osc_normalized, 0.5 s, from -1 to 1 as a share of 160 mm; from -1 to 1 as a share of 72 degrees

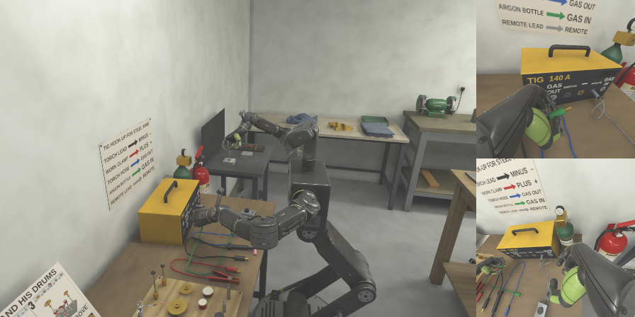R 410 -233 322, -7 73 -68, 95 -16 -27, 15, tips 17 26 107, 17 69 107, 7 44 74, -10 40 66, -21 39 59. L 484 129 115, 1 -68 -73, -100 0 -1, 2, tips 18 -33 106, 19 -56 110, 7 -44 63, -10 -42 56, -22 -41 51. Base. Camera 171 1381 947, 12 -92 -38, -99 -13 1

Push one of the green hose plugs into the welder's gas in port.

[0.000, 0.000, 0.000, 0.000, 0.000, 0.000, 0.68, 0.000, 0.000, 0.000, 0.000, 0.000, 0.000, 0.000, 0.000, 0.000, 0.000, 0.000, 0.000, 0.000, 0.000, 0.000, 0.004, 0.456, 0.458, -0.234, -0.023, 0.119, 1.00, 0.000, 0.000, 0.000, -0.002, -0.006, 0.006, 0.000, 0.000, 0.000, -0.004, -0.009, 0.000, 0.000, 0.000, 0.000, 0.000, 0.000, 0.000]
